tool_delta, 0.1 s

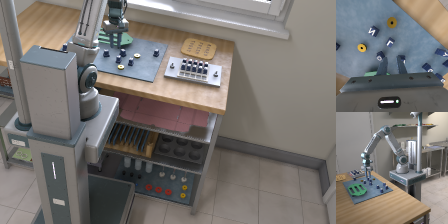R -154 889 1496, 0 100 -1, -89 0 -46, 25. Base. Camera 971, 7 65 76, 99 -11 0

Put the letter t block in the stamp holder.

R479526514500500511500
